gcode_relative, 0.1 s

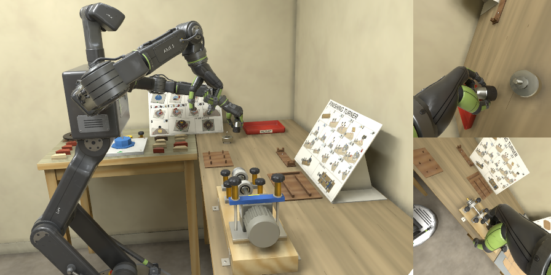R 386 -299 1169, -33 -10 -94, 90 27 -34, 26, tips 15 18 124, 15 75 126, 7 44 74, -10 40 66, -22 39 60. L 605 482 889, 16 30 -94, -88 47 -1, 20, tips 14 -21 124, 22 -69 126, 6 -44 65, -9 -40 58, -21 -40 53. Base. Camera 341 -1370 1407, 5 95 -29, 100 -7 -5

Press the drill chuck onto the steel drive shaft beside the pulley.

T2 G91 G1 X-2.9 Y-20.8 Z4.5 A-2.6 B1.2 C0.8 S5.5
T2 M100 (middle) 0.0 -1.0 -0.5
